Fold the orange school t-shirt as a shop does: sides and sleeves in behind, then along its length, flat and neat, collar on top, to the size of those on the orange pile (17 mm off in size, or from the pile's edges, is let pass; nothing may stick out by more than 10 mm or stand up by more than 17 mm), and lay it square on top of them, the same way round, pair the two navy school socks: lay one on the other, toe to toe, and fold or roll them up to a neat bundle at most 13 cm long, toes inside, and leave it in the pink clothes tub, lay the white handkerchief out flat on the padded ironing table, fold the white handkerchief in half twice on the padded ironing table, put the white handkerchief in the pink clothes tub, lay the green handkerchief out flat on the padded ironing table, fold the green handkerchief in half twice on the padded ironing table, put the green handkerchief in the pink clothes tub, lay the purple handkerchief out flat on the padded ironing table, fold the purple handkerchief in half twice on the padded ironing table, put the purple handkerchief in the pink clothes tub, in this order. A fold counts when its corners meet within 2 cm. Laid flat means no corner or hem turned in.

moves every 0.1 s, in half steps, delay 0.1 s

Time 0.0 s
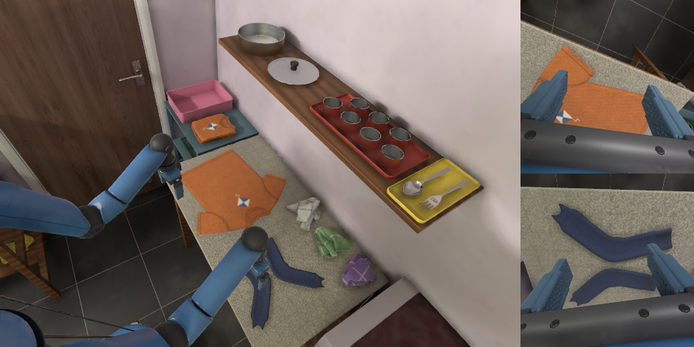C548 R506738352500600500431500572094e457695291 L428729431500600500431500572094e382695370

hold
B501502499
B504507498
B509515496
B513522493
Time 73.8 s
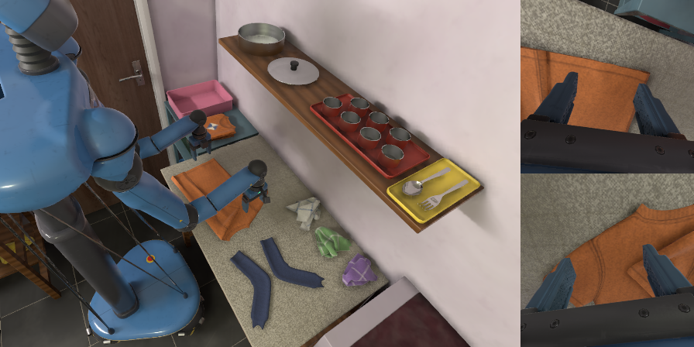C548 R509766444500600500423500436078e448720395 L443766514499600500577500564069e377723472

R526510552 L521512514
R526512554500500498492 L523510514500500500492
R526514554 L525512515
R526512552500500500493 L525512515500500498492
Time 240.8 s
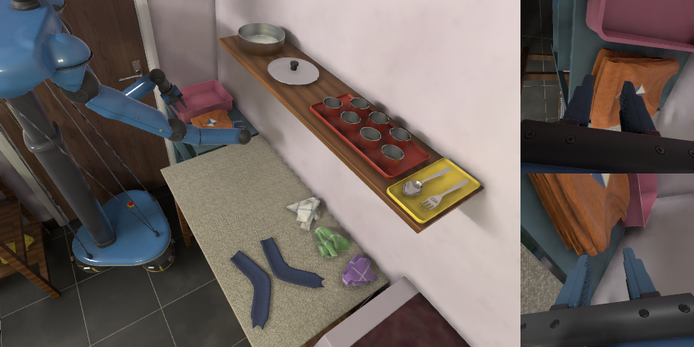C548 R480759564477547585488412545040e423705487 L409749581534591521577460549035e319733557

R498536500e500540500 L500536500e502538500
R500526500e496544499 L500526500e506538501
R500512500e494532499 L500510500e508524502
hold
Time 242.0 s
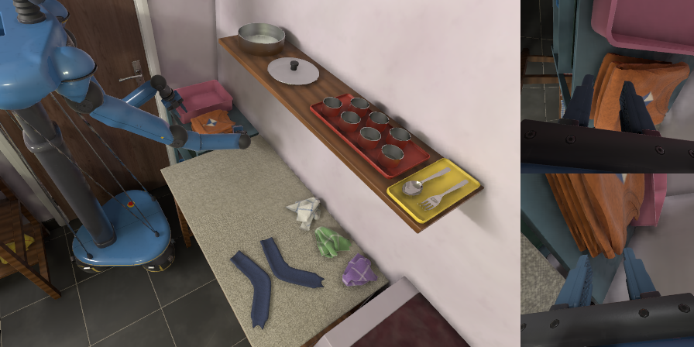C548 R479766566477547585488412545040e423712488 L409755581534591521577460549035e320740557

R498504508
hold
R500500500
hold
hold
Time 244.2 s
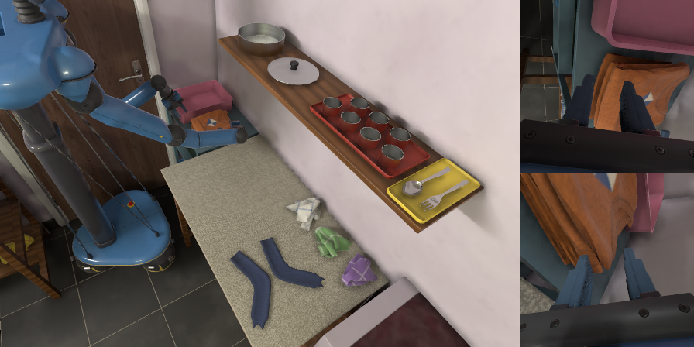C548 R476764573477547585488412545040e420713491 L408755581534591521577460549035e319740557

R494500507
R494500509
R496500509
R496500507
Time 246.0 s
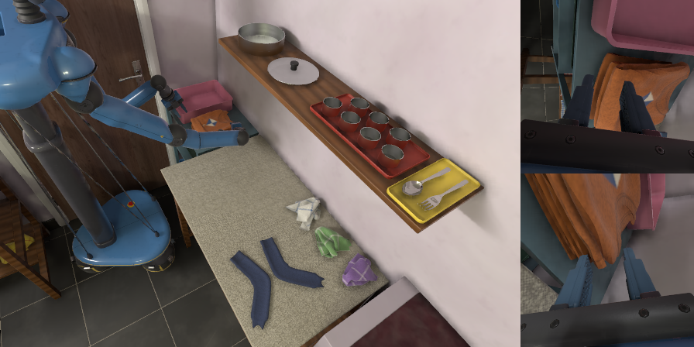C548 R477765571477547585488412545040e421713490 L409755581534591521577460549035e319740557

hold
R498482491490498498500
R497464481481498495500
R498458477479500495500
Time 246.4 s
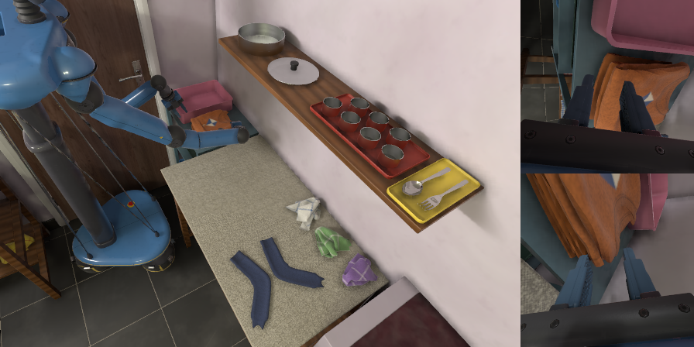C548 R477762569477551583486414549040e420714490 L409755581534591521577460549035e319740557

R495460478479500493500
R491474487482488489500
R486490499485476484500
R485494502488472481500
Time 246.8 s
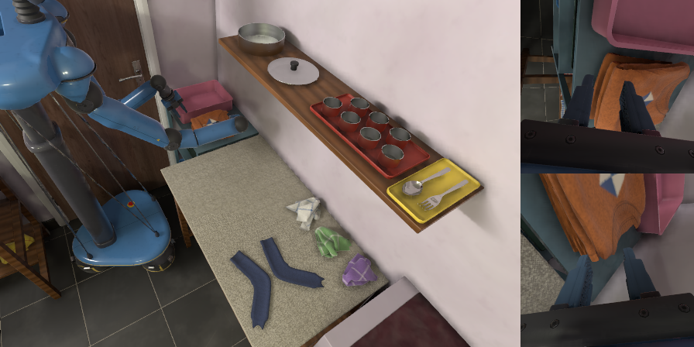C548 R476755566477565573477424560040e416718489 L408755581534591521577459549035e319740557

R483496502488472481500
R483494502488472481500
R483494502488472481500
R483494502488472483500
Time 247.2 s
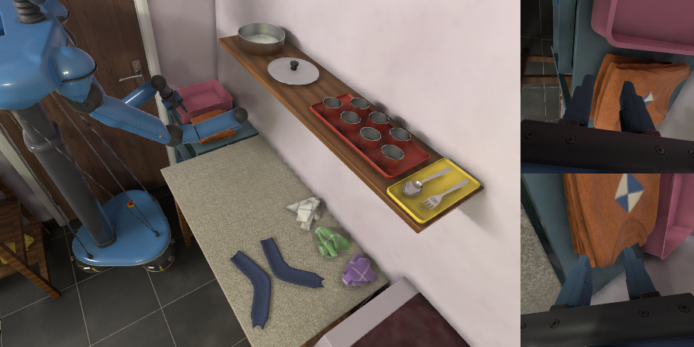C548 R472755566474575561453435559040e417715493 L409755581534591521577460549035e319740557

R485494500488472483500
R485494500488472481500
R485494500488472481497
R485494500488472483500
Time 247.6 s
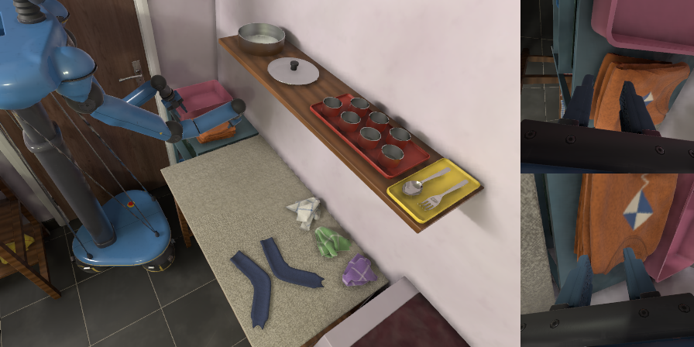C548 R469754566473584548432448552040e416714497 L409755581534591521577460549035e319740557

R485494500488472481500
R487494501488472481500
R487494501486472482500
R487494501486472480500
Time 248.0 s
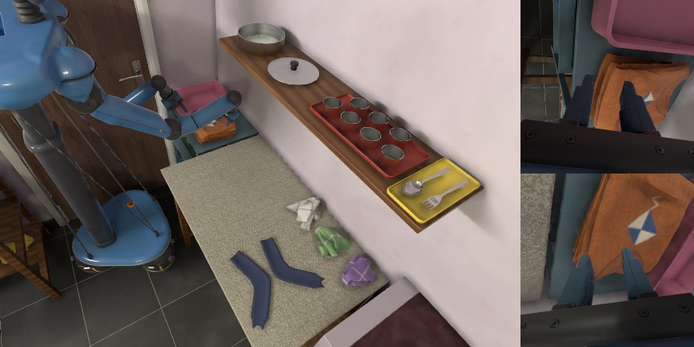C548 R466752566477591535415464539037e415713501 L408755581534591521577460549035e319740557

R485494500488472481500
R485494500488472483500
R487494501488472483500
R489492501488472481500
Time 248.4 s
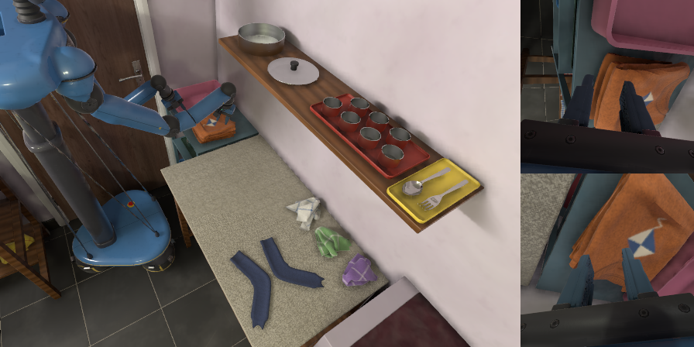C548 R463751567485597521404480522037e412713505 L408755581534591521577460549035e319740557

R489492501488472481500
R489492501488472481500
R489492501488472481500
R489492501486472480500
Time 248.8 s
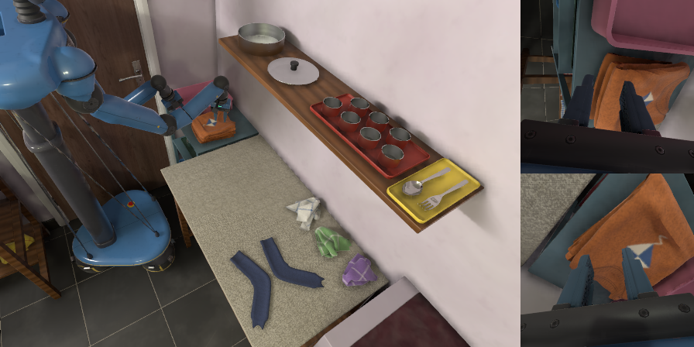C548 R461749567496599511400496501037e408714508 L409755581534591521577460549035e320740557

R489492503486472480500
R489492503488472481500
R489492501488472483497
R489492501488472483500
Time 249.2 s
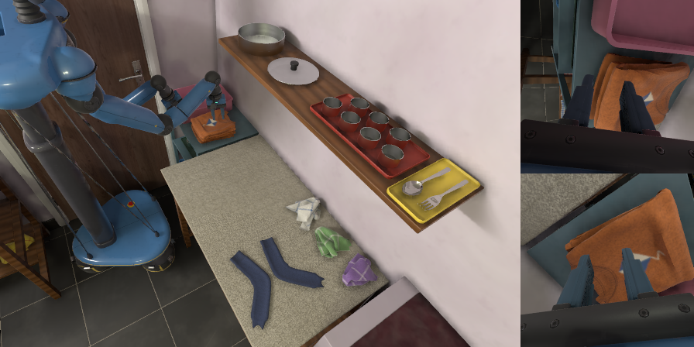C548 R458747567512599501404512476037e402717511 L408755581534591521577460549035e319740557

R489492503488474481500
R491490504488474481500
R491490504488472481500
R489492503488472481500
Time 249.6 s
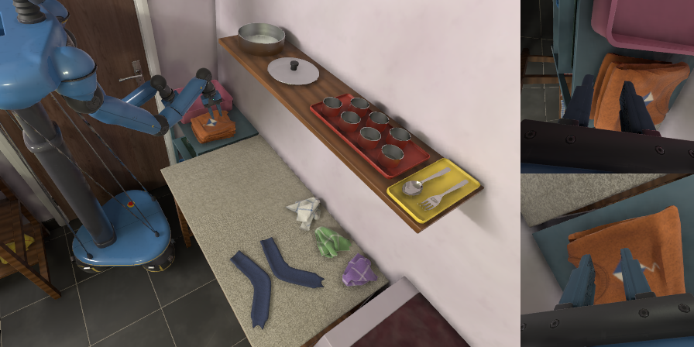C548 R456746568525597497412521458034e397719511 L408755581534591521577460549035e320740557

R491492504488474483500
R495492503493484488500
hold
hold
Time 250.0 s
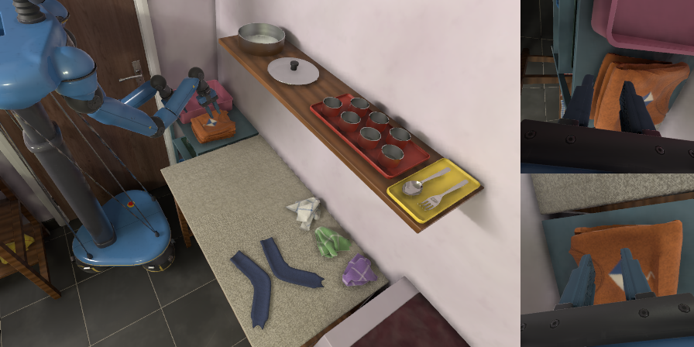C548 R455744569536593495422527443034e392721511 L408755581534591521577459549035e319740557

R500500500
R500500500501502502500
R504504499506512510500
R509508498510522517500
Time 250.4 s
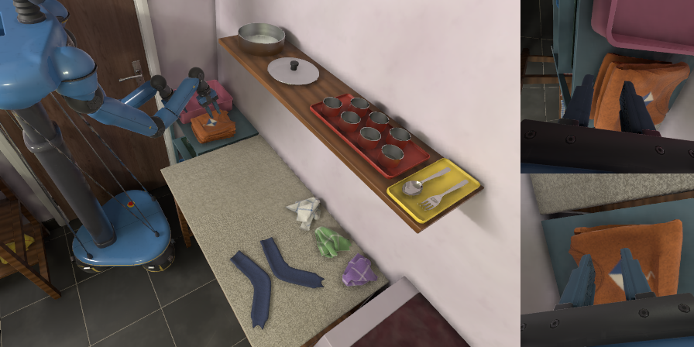C548 R455744569534594495421526445034e392721511 L408755581534591521577460549035e319740557

R512510495512528519500
R511508497512528519500
R511508497512528519500
R509508496512528519500
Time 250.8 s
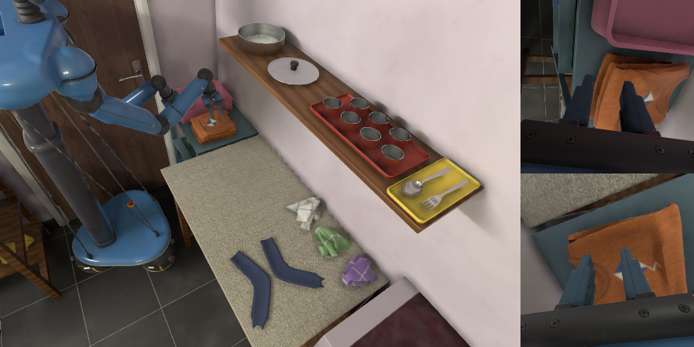C548 R457747568519598498408517465034e398718511 L409755581534591521577460549035e319740557

R509506496512528517500
R511506497512528517500
R511508499512528519500
R511506499512528519503
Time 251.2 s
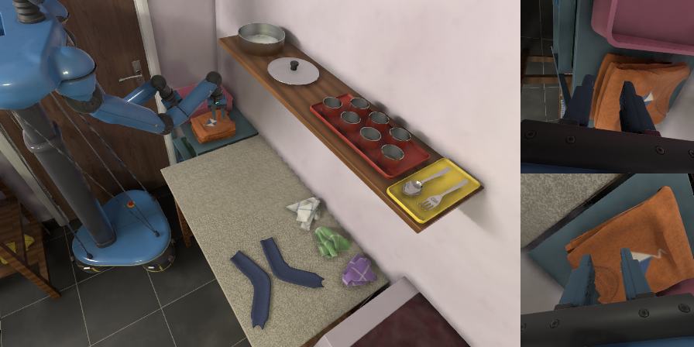C548 R460749568503600505401504490034e405715510 L408755581534591521577459549035e319740557

R511506499512528519500
R513506499514528520500
R513506499514528518500
R513506499512528517500
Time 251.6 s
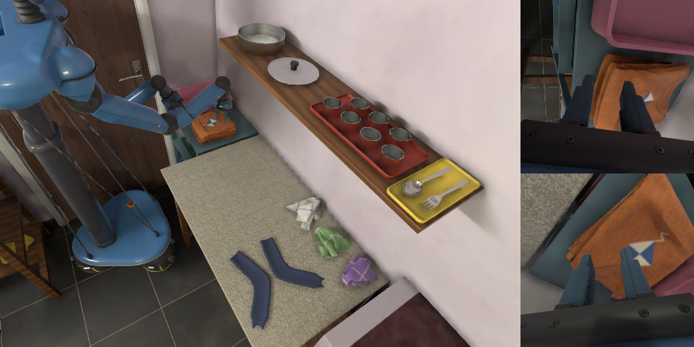C548 R462750567492599514401491509037e409713508 L408755581534591521577460549035e319740557

R511506499512528519500
R513506499512528519500
R513506499512528519500
R513504499512526519500
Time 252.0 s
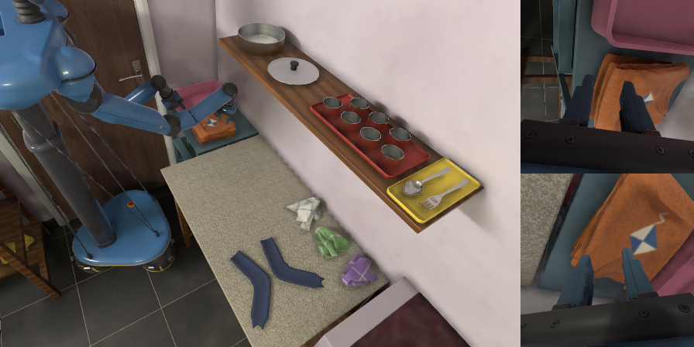C548 R465752567481594527409472531037e414712504 L409755581534591521577460549035e319740557

R513504499514528518500
R515504500512528517500
R515506500512528519500
R514504501512528519500
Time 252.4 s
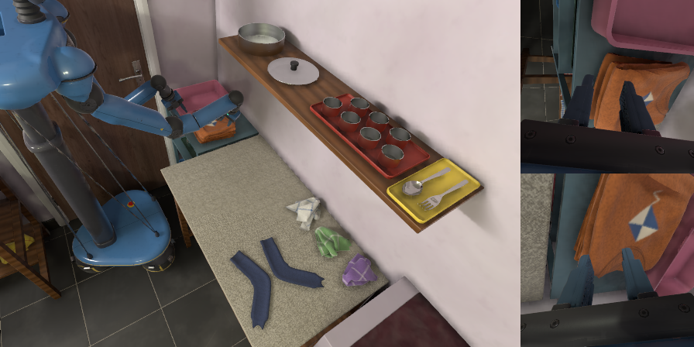C548 R468753567475589539420458544037e416711501 L408755581534591521577460549035e319740557

R515504500512528517500
R515504500514528518500
R515504500514528520500
R515504500512528519503
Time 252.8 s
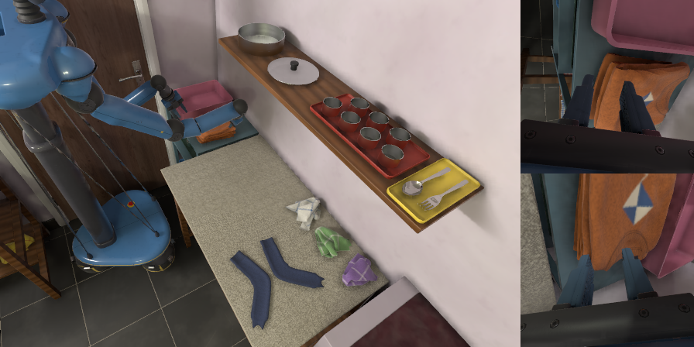C548 R471754567472580553439443555037e418712497 L409755581534591521577460549035e319740557

R516504500512528517500
R516504500512528517500
R517504498512528519500
R516504500512528519500
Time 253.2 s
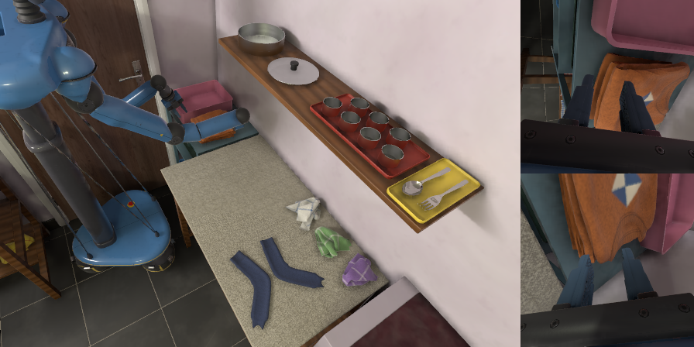C548 R476755567474570567464429561040e419714493 L408755581534591521577460549035e319740557

R516504500512528517500
R516506500512526517500
R512512503514516512500
R509520506515504506500
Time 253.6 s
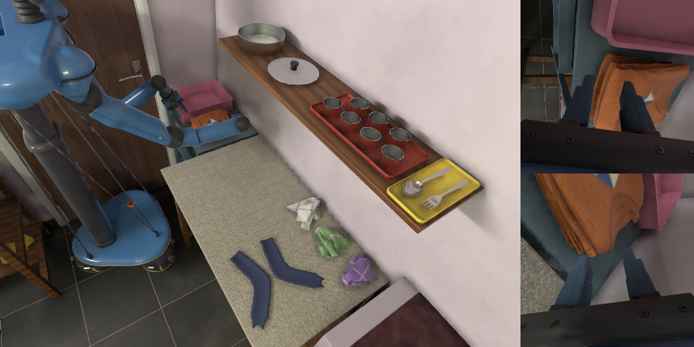C548 R479756567479561576484421559040e419715490 L408755581534591521577460549035e319740557

R506524508516500504500
R508524510514500503500
R508524510514500503500
R506522510514500503500
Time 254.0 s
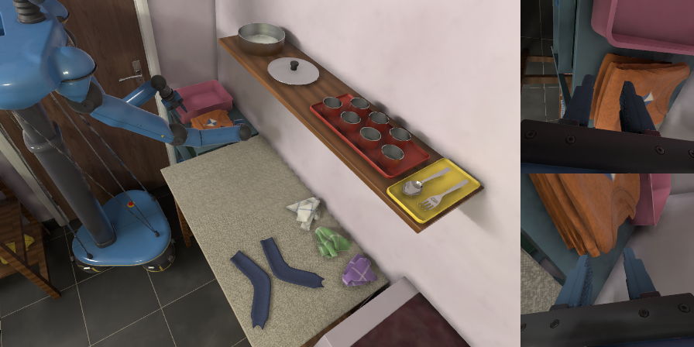C548 R481762570477552583487414550040e422712490 L409755581534591521577460549035e319740557

R499512512508500502500
R495502513
R494500509
hold
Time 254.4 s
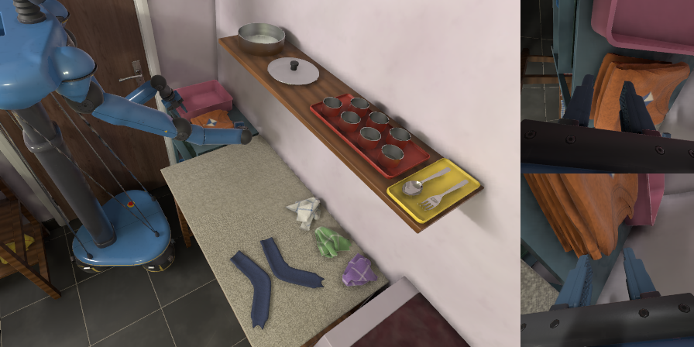C548 R480764572477547585488412545040e426706492 L409755581534591521577460549035e319740557

hold
hold
R497500505
R493498511
R491498510
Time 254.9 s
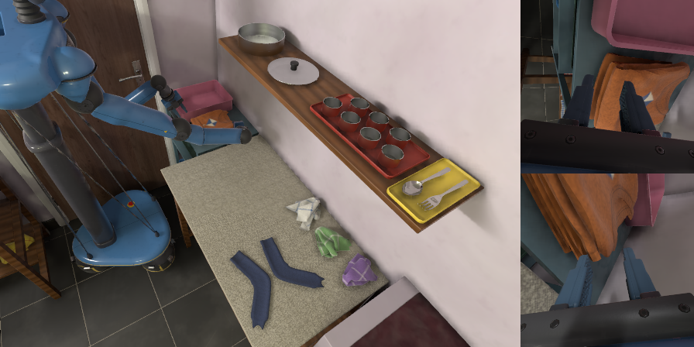C548 R480764573477547585488412545040e426706493 L409755581534591521577460549035e319740557

R491498510
R493498511
R493498511
R493500513
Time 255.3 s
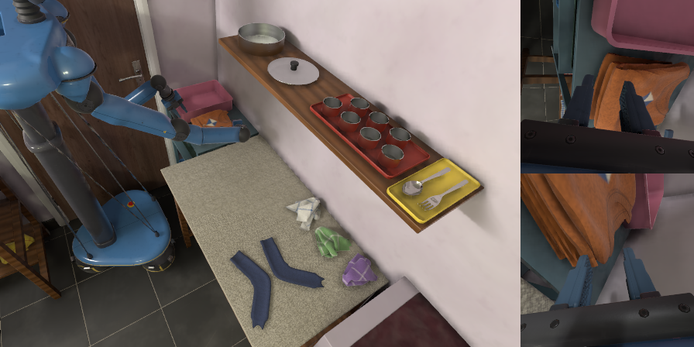C548 R478764575477547585488412546040e424708493 L408755581534591521577460549035e319740557

R493500513
R493498513
R491498510
R491498510
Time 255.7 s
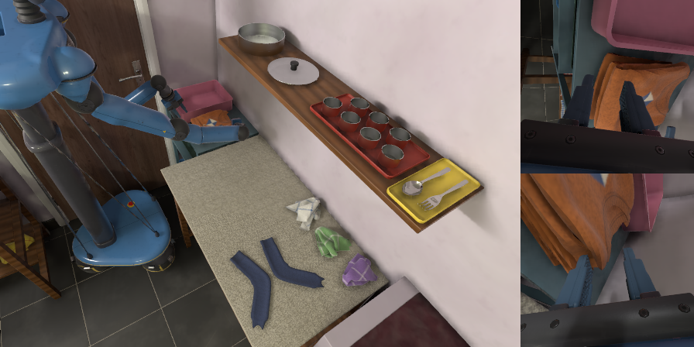C548 R477764578477547585488412545040e423708495 L409755581534591521577460549035e320740557

R491498510
R493498513
R493498513
R496498507
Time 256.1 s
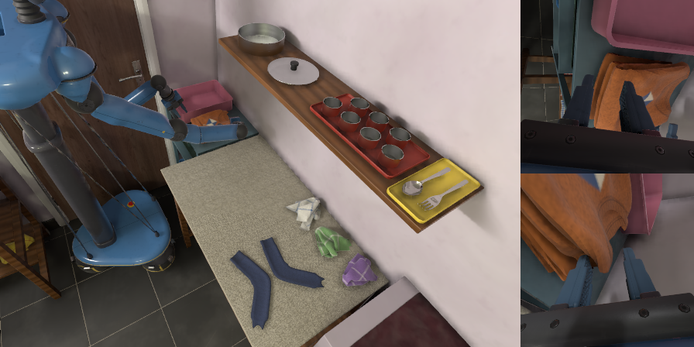C548 R475764581477547585488412546040e421710496 L409755581534591521577460549035e320740557

hold
hold
R504500493
R508500485
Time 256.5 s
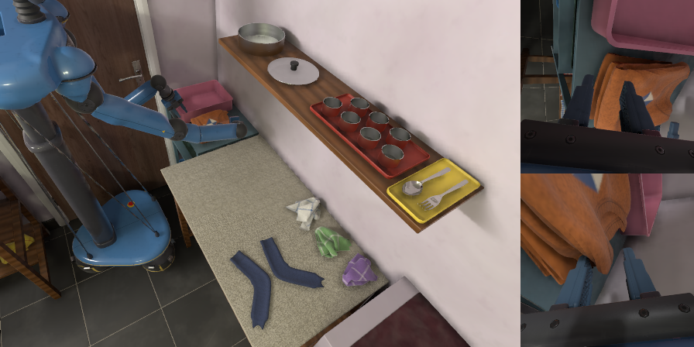C548 R474764581477547585488412546040e421710496 L408755581534591521577460549035e319740557

R511500482
R510500484
R510500484
R510502484
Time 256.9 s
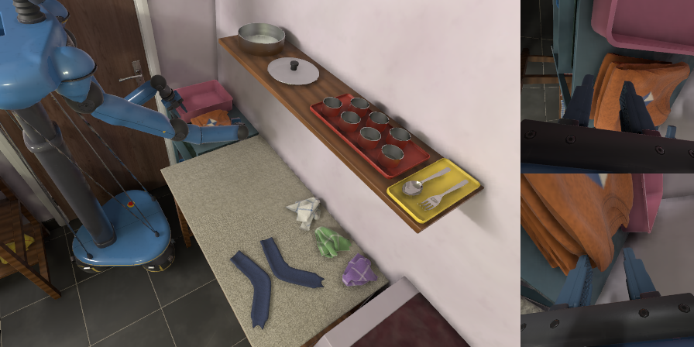C548 R477764578477547585488412545040e423709495 L409755581534591521577460549035e319740557

R508502484
R508500484
R510500484
R510500484
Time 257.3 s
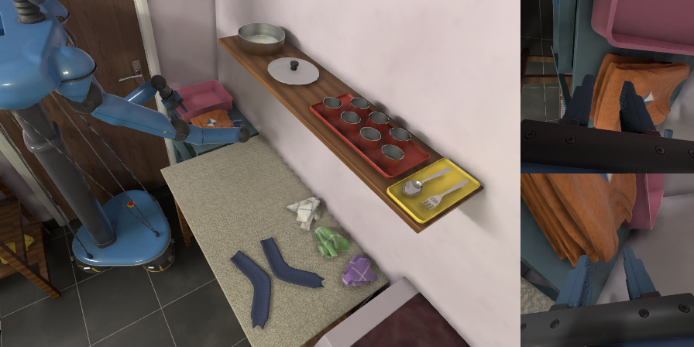C548 R479764574477547585488412545040e425708493 L409755581534591521577460549035e319740557

hold
R501500496
hold
hold
R494488492494500499500
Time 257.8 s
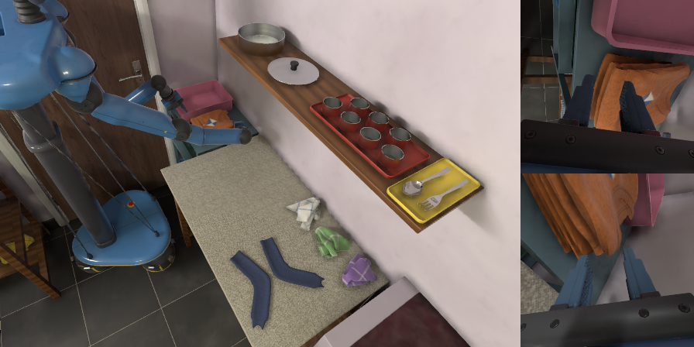C548 R480764572477547585488412545040e426706492 L409755581534591521577460549035e319740557

R489474485488500497500
R486468480484500496500
R486462476481500495500
R484462475481498493500
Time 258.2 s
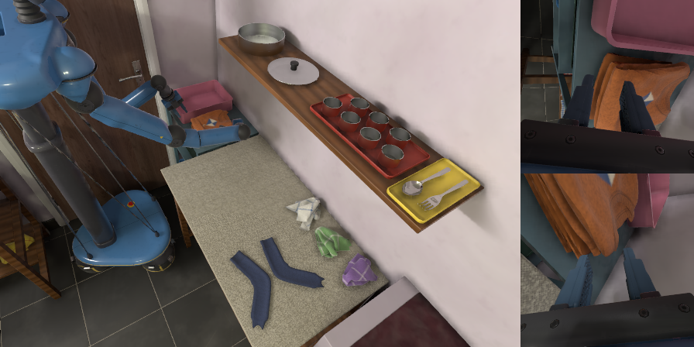C548 R479760569478554581486416552040e419715490 L409755581534591521577460549035e320740557

R483476485485486486500
R483492496486476480500
R484498500486472480500
R482496499488472481500
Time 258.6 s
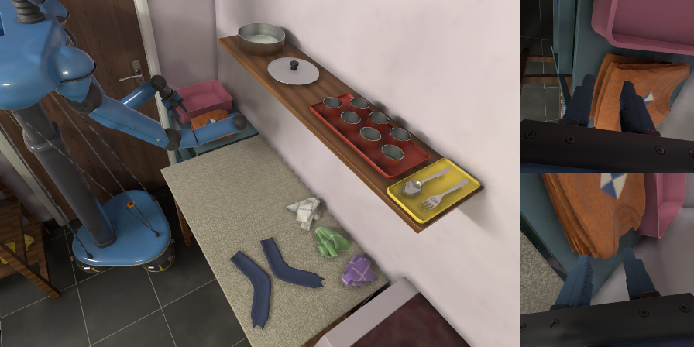C548 R475754565478566571472425561040e416718490 L408755581534591521577459549035e319740557

R482494499489472479500
R482496499489472479500
R482496499489472479500
R482498498486474480500
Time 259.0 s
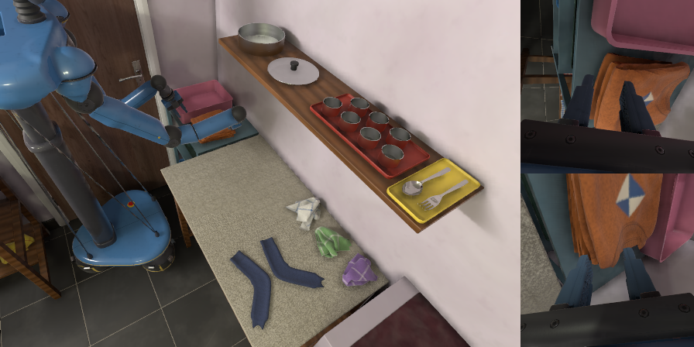C548 R471754565475576560448437558040e415717493 L409755581534591521577460549035e319740557

R484498498486474480500
R484496498489472479497
R484494498489472479500
R484496498487474478500
